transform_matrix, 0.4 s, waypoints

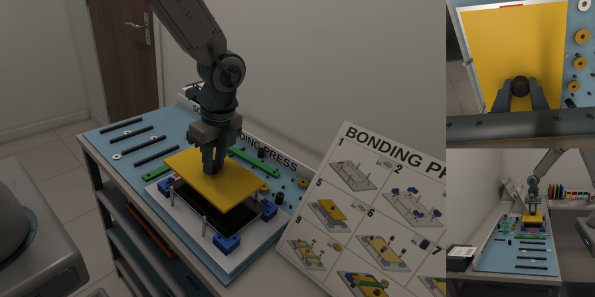R 469 -127 937, 0 1 -100, 100 -3 0, 25. Base. Camera 121 -455 1323, 62 54 -58, 69 -72 7
matrix: 0.034 0.999 -0.003 0.469 0.999 -0.034 0.008 -0.127 0.008 -0.004 -1.000 0.937; gripper: 0.025
base: 0.000 0.000 0.000

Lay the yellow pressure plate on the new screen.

matrix: 0.035 0.999 -0.004 0.460 0.999 -0.035 0.005 -0.146 0.005 -0.004 -1.000 0.936; gripper: 0.000
